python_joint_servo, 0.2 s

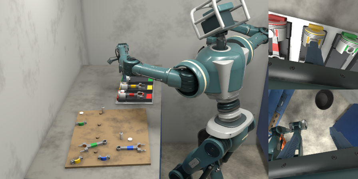R joints 107 92 -87 130 102 -105 40, 292 -370 183, 0 -1 -100, 0 -100 1, 80. L joints 91 17 -95 56 94 -87 79, 599 133 87, 0 0 -100, 65 -76 0, 0. Torso joints 390. Base. Camera -772 1359 1025, 63 -60 -48, -70 -71 -4
right.servo_j([1.863, 1.604, -1.522, 2.276, 1.783, -1.837, 0.701])
right.gripper.move(0.080)
left.servo_j([1.592, 0.305, -1.653, 0.974, 1.633, -1.519, 1.372])
left.gripper.move(0.000)
torso.move(0.390)
base.move(0.000, 0.000, 0.000)

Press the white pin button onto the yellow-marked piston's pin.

left.servo_j([1.584, 0.305, -1.654, 0.974, 1.629, -1.511, 1.372])
